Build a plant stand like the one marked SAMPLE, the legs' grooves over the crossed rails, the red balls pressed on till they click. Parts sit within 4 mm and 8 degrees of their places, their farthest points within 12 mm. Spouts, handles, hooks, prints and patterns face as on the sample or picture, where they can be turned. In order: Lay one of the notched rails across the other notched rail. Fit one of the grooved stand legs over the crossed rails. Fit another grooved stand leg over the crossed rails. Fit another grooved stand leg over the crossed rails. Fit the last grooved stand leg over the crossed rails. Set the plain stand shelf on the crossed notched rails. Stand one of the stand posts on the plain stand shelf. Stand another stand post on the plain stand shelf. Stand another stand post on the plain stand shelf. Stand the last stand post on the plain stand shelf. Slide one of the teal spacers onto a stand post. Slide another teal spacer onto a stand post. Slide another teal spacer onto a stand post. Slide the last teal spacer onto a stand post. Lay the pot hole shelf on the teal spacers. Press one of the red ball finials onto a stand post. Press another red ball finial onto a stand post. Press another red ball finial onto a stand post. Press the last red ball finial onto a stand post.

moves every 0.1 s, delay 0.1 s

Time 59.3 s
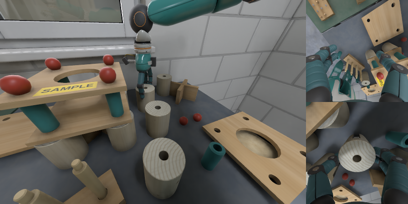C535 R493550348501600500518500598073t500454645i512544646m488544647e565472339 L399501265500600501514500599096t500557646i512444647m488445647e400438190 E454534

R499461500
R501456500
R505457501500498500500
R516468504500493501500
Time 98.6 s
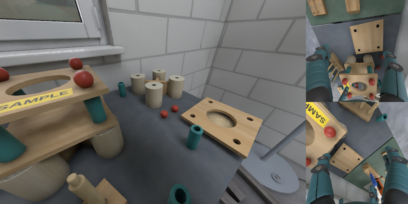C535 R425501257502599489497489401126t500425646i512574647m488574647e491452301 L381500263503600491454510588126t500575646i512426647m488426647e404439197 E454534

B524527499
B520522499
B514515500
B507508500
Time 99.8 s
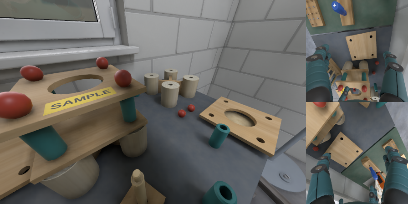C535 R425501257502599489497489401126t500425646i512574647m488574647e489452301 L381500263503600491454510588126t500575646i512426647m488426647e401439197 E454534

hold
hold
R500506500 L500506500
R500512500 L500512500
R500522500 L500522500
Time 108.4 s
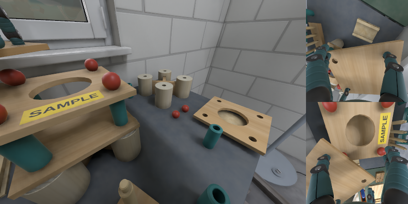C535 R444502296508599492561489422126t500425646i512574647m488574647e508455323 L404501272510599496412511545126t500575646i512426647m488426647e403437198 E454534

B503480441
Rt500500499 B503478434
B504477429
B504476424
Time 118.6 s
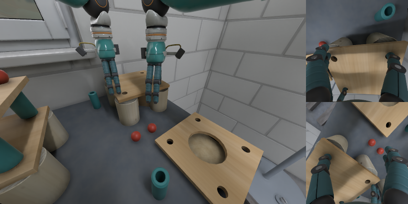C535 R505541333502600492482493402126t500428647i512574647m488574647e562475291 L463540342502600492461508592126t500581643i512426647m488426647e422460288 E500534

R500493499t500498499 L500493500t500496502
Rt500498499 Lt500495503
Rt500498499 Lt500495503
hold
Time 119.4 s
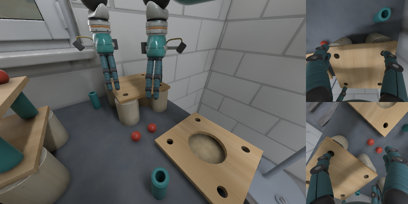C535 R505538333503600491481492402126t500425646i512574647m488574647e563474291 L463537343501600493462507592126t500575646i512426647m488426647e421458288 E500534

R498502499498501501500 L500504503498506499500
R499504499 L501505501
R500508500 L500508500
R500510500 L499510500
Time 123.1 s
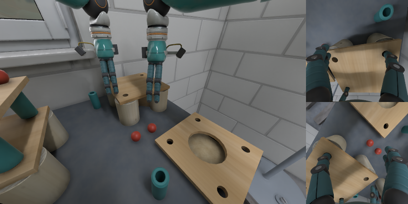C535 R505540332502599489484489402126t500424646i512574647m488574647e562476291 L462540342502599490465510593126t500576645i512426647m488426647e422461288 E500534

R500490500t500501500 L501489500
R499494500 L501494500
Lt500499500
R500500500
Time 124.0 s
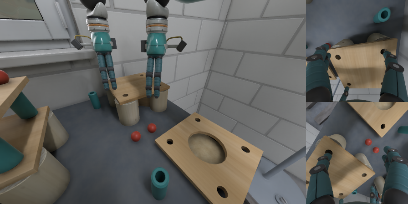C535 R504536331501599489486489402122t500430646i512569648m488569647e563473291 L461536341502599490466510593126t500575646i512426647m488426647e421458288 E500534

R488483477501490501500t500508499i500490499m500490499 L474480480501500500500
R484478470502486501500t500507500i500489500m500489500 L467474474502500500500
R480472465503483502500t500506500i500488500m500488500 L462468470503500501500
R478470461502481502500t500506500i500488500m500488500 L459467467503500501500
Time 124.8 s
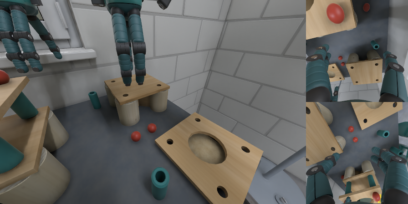C535 R489515303501600496532496405074t500449646i512541647m488540647e564463292 L432511318501600498465502594126t500575646i512426647m488426647e388439263 E500534

R479472463502482501500t500509500i500488500m500488500 L472476478501500500500
R482476468501485500500t500509500i500488500m500489500 L480484484
R486481475501488500500t500511500i500495500m500495500 L487490490500500501500
R491487483501491500500t500512500i500495500m500496500 L494495495
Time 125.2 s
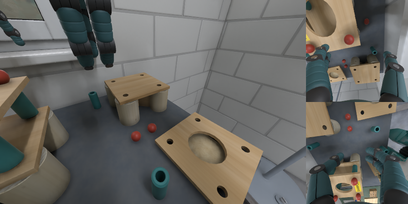C535 R481504288501600500553500416050t500460646i512527647m488527647e556457292 L421502309500600500465500594126t500575646i512426647m488426647e378436249 E500534

R494491489501494500500t500512500
R497495494t500504499i500495499m500495499 L500500500500500500500
Rt500514495i500487496m500487496
Rt500503500i500498500m500498500
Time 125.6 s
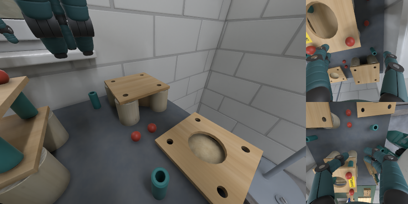C535 R479500283501600501560500420034t500471645i512523646m488523646e553454291 L420502308500600500465500594126t500575646i512426647m488426647e377436247 E500534

Rt500512497i500493498m500493498
Rt500497502i500507502m500506502 B500500501
B498500507
B495498519
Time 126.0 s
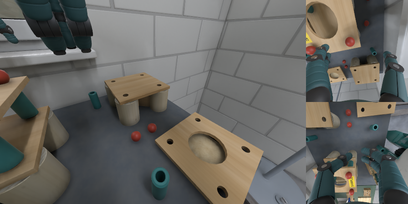C535 R479500283501600501560500420024t500479644i512519646m488519646e553454291 L420502308500600500465500594126t500575646i512426647m488426647e377436247 E500534

B492497533
Ri500501500 B489495545
R500500499m500501500 B486494555
B484493564
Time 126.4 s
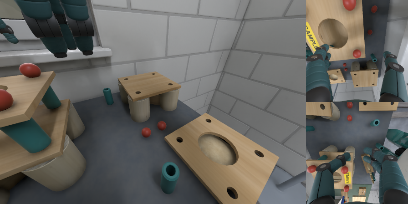C535 R479500283501600501560500420031t500475645i512524647m488523647e554454291 L420502308500600500465500594126t500575646i512426647m488426647e378436250 E500534

B483493571
B482492575
B482492576
B482492574
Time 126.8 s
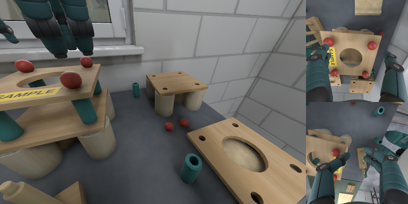C535 R479500283501600501560500420032t500475645i512524647m488524647e555454291 L420502308500600500465500594126t500575646i512426647m488426647e379436252 E500534

B483492569
B484493564
B486494556
B489495545
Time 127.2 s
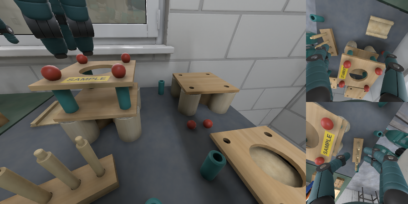C535 R479500283501600501559500420032t500475645i512524647m488524647e554454291 L420502308500600500465500594126t500575646i512426647m488426647e378436250 E500534

B492497532
B495498520
hold
hold
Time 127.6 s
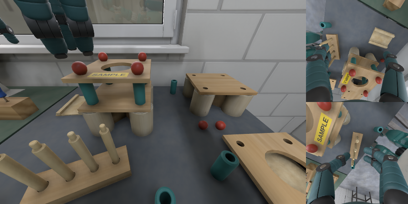C535 R479500283501600501560500420032t500475645i512524647m488524647e553454291 L420502308500600500465500594126t500575646i512426647m488426647e377436247 E500534

hold
hold
hold
R500507499
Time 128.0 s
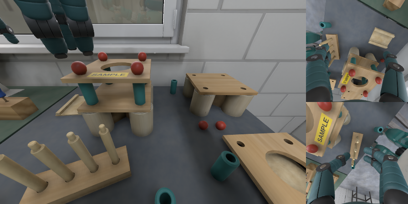C535 R479500283501600501560500420032t500475645i512524647m488524647e553454291 L420502308500600500465500594126t500575646i512426647m488426647e377436247 E500534

R500515500
R500527500
R500536500
R500541499
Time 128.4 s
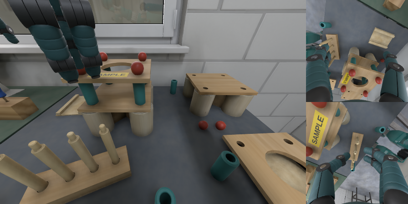C535 R479509283501600501560500420032t500475645i512524647m488524647e553458291 L420502308500600500465500594126t500575646i512426647m488426647e377436247 E500534

R500539499500499501500
R500530500
R500520500
R500510500
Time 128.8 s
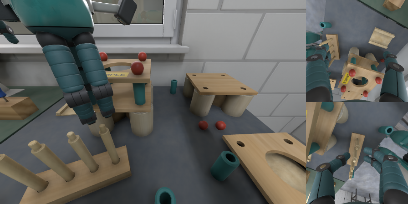C535 R479524283500600501560501420032t500475645i512524647m488524647e554467292 L420502308500600500465500594126t500575646i512426647m488426647e377436247 E500534

hold
hold
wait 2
R499505500
R498511500
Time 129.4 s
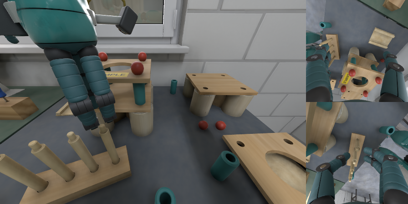C535 R479525283500600501560501420032t500475645i512524647m488524647e554469291 L420502308500600500465500594126t500575646i512426647m488426647e377436247 E500534

R498521500500500499500
R499529500
R500536500
R500541500t500503500i500496500m500496500
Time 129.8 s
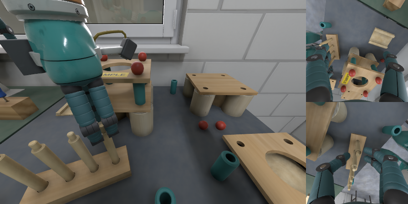C535 R478536283501600501560500420032t500475645i512524647m488524647e553474291 L420502308500600500465500594126t500575646i512426647m488426647e377436247 E500534

R500539499t500511500i500488500m500488500
R500532500t500511500i500488500m500488500
R500524500t500503500i500499500m500499500
R501516500t500510496i500492497m500492497
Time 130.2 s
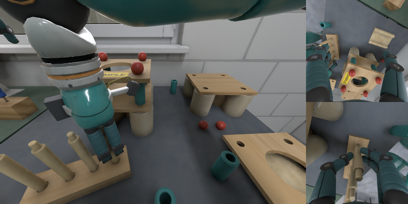C535 R478551283501600501560500420013t500484645i512514647m488514647e552483289 L420502308500600500465500594126t500575646i512426647m488426647e377436247 E500534

R500507500t500503500i500497500m500497500
Rt500508497i500492497m500492497
Rt500519491i500484493m500484493
Rt500530481i500476487m500476487
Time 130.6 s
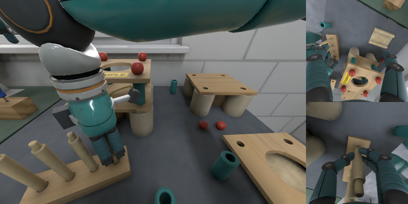C535 R478554283500600501560500420007t500487644i512512646m488512646e552485289 L420502308500600500465500594126t500575646i512426647m488426647e377436247 E500534

Rt500526484i500479490m500479489
R500499500t500525486m500479490
R500493500t500523487i500480491
R500486500
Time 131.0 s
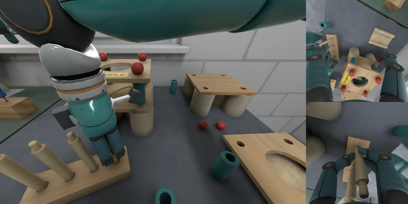C535 R478554283501600501560500420004t500490643i512511645m488511645e552485288 L420502308500600500465500594126t500575646i512426647m488426647e377436247 E500534

R501480500i500481491m500480491e502486504
R503478501500501500500e504484504
R513483504500504500500t500522488m500481491
R524489507500507500500t500521488i500482492
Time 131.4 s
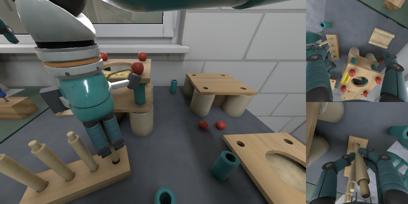C535 R479545283500600501560501420004t500490643i512511645m488511645e553480290 L420502308500600500465500594126t500575646i512426647m488426647e377436247 E500534

R538491510500511500500t500521489
R547489512500514500500
R554489513499516500500t500520489m500482492
R557489514499516500500
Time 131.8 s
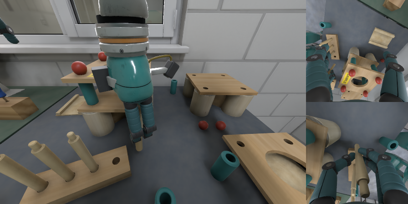C535 R497541288500600501545501410004t500489643i512511645m488511645e569477291 L420502308500600500465500594126t500575646i512426647m488426647e377436247 E500534

R557488516500517500500i500483492
R557487517500517500500
R556487519500517500500t500519490i500484493m500483492
R555487521500517499500
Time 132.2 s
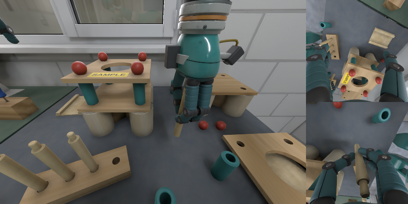C535 R521536295499600501520501402004t500489643i512511645m488511646e593473285 L420502308500600500465500594126t500575646i512426647m488426647e377436247 E500534

R554488523499517499500
R553488526499517500500
R552487528500517500500e529484478
R550487529500517499500e523484481
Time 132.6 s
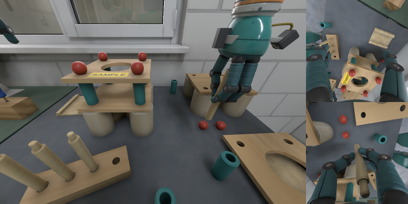C535 R545530306499600500494500400004t500489643i512511645m488511646e611468276 L420502308500600500465500594126t500575646i512426647m488426647e377436247 E500534

R549487531500517499500
R548488534500517500500
R546487536501516500500
R546487537501516499500
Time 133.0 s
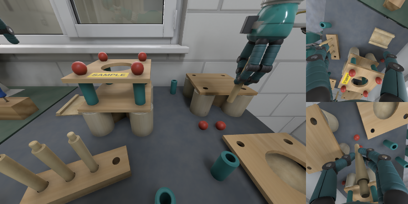C535 R566525320500600500469500405004t500489643i512511645m488511646e620463269 L420502308500600500465500594126t500575646i512426647m488426647e377436247 E500534

R545488538500517499500
R543489537500516500500
R538489533500514500500
R531492527501512499500
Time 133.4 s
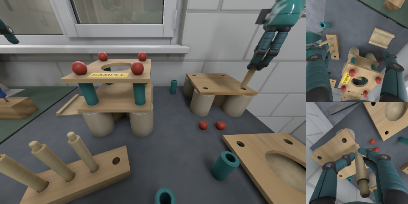C535 R585520337500600500448499415004t500489643i512511645m488511646e619461269 L420502308500600500465500594126t500575646i512426647m488426647e377436247 E500534

R522498519501509499500
R514505512500505499500
R507511506500502500500
R502514502
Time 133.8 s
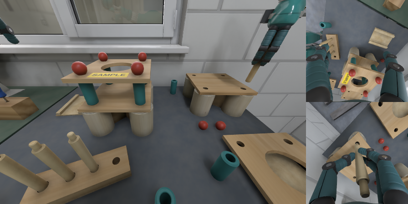C535 R593520344500600500438500421004t500489643i512511645m488511646e616462272 L420502308500600500465500594126t500575646i512426647m488426647e377436247 E500534

R500509500
R499503500501500499500
Re501496499
hold
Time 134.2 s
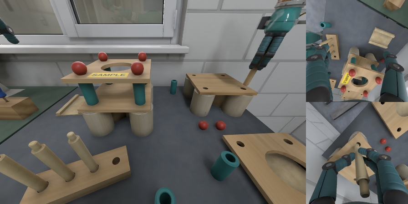C535 R593523344501600500438501421004t500489643i512511645m488511646e616464272 L420502308500600500465500594126t500575646i512426647m488426647e377436247 E500534

hold
hold
R499501500499500501500
R499504500497500502500
R499505500496500503500
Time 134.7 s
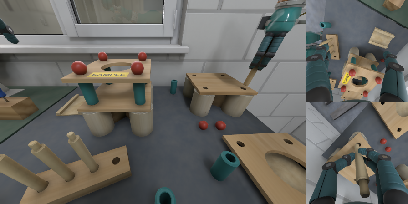C535 R593523344500600500438500422004t500489643i512511645m488511646e616463272 L420502308500600500465500594126t500575646i512426647m488426647e377436247 E500534

R500505501497500503500
R500507501
R500510500
R500513500
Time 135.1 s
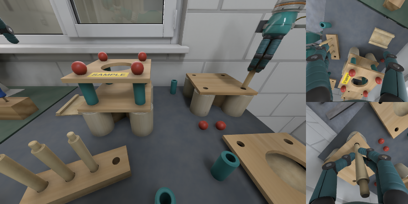C535 R593526344497600496438495422004t500489643i512511645m488511646e614464274 L420502308500600500465500594126t500575646i512426647m488426647e377436247 E500534

R500515500
R501515500
R501516500
R500519499
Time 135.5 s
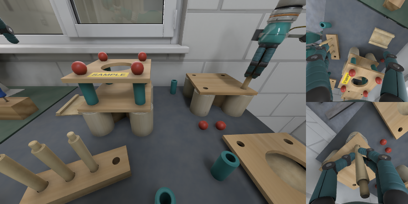C535 R593531344497600496438495422004t500489643i512511645m488511645e614467274 L420502308500600500465500594126t500575646i512426647m488426647e377436247 E500534

R500521500
R501520500
R501518499
R501513499
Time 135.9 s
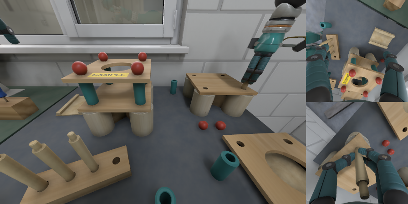C535 R593537345497600496438495421004t500489643i512511645m488511645e613470274 L420502308500600500465500594126t500575646i512426647m488426647e378436247 E500534

hold
hold
Rt500519490i500483492m500482492
hold
hold
